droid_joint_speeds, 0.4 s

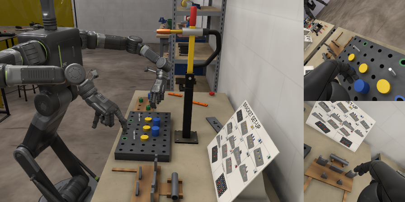R joints 106 79 -109 112 -111 56 -140, 461 -383 222, 0 0 -100, 100 0 0, 96, tips 15 -12 123, 24 105 124, 6 106 125, -10 40 66, -22 39 60. L joints 80 37 -95 76 119 -58 -70, 499 124 108, 3 0 -100, 10 99 0, 46, tips 15 -16 125, 24 -77 126, 7 -78 126, -10 -40 66, -22 -39 59. Torso joints 381. Base. Camera 834 -1127 670, -25 89 -39, 96 28 0

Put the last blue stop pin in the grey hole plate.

[0.00, 0.00, 0.00, -0.01, 0.01, 0.00, -0.01, 0.00, 0.000, 0.000, 0.000, 0.000, 0.000, 0.000, 0.000, 0.000, 0.000, 0.000, 0.000, 0.000, 0.000, 0.000, 0.000, -0.06, 0.54, 0.04, 0.13, 0.15, -0.36, -0.62, 0.51, 0.000, 0.000, 0.000, 0.000, 0.000, 0.000, 0.000, 0.000, 0.000, 0.000, 0.000, 0.000, 0.000, 0.000, 0.000, -0.003, 0.000, 0.000, 0.000]
